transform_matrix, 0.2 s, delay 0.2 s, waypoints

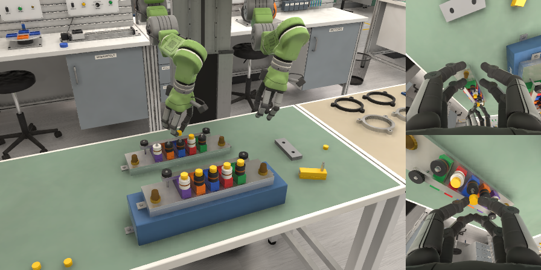R 428 -184 124, -17 -19 -97, 74 -67 0, 12, tips 18 -13 146, 18 15 146, -18 5 146, -18 -6 146. L 457 95 170, -4 -24 -97, 98 -18 0, 26, tips 18 21 146, 18 -21 147, -18 -20 146, -18 21 147. Base. Camera 1384 -276 680, -84 16 -52, 19 98 0
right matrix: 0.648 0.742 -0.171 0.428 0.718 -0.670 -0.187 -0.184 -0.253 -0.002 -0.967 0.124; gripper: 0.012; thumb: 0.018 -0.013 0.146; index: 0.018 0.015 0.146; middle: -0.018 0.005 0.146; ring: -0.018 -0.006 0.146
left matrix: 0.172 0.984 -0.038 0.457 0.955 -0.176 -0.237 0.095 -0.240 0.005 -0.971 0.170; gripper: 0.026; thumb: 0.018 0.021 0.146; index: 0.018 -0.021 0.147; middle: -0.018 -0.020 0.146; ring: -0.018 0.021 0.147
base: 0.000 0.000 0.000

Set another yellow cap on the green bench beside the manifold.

right matrix: 0.648 0.743 -0.170 0.429 0.720 -0.670 -0.181 -0.183 -0.248 -0.006 -0.969 0.116; gripper: 0.000; thumb: 0.018 -0.008 0.144; index: 0.018 0.007 0.144; middle: -0.018 -0.002 0.143; ring: -0.018 0.001 0.143
left matrix: 0.172 0.984 -0.038 0.457 0.955 -0.176 -0.237 0.095 -0.240 0.005 -0.971 0.171; index: 0.018 -0.022 0.147
